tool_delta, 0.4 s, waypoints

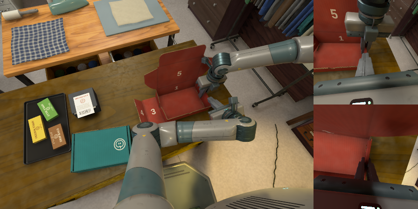R 287 751 413, 0 100 0, 95 0 32, 9. L 301 684 348, -10 65 75, 92 -23 32, 0. Base. Camera 781, 5 91 42, 100 -5 0

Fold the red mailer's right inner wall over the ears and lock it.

R500501500500500500498 L498506513517500520526 B499500500
